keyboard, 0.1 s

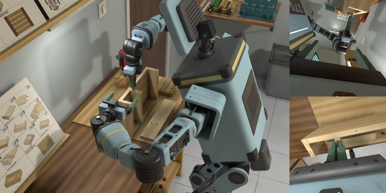R -56 1033 1548, -1 100 1, 38 0 92, 6. L -90 949 1321, 39 1 92, -92 0 39, 105. Base. Camera 1281, 0 58 81, 100 0 0

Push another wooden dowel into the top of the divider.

R> f4 x6
